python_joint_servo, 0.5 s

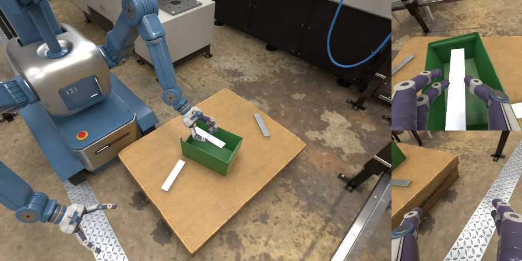R joints 130 23 105 95 -28 -53, 617 -212 212, 55 50 -66, 57 -81 -13, 126, tips 0 -75 146, 12 74 147, -12 74 147. L joints 146 8 119 38 25 43, 611 310 284, 67 23 -70, 13 -97 -20, 34, tips 0 22 147, 12 -36 147, -12 -21 150. Torso joints 16. Camera 1011 -132 1047, -46 43 -77, 68 74 0
right.servo_j([2.269, 0.410, 1.834, 1.663, -0.491, -0.934])
right.gripper.move(0.126)
right.move_thumb(0.000, -0.075, 0.146)
right.move_index(0.012, 0.074, 0.147)
right.move_middle(-0.012, 0.074, 0.147)
left.servo_j([2.547, 0.141, 2.079, 0.664, 0.440, 0.754])
left.gripper.move(0.034)
left.move_thumb(0.000, 0.022, 0.147)
left.move_index(0.012, -0.036, 0.147)
left.move_middle(-0.012, -0.021, 0.150)
torso.move(0.016)

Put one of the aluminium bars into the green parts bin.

left.servo_j([2.277, 0.132, 2.012, 0.414, 0.595, 1.030])
left.gripper.move(0.019)
left.move_thumb(0.000, 0.013, 0.145)
left.move_middle(-0.012, -0.006, 0.146)
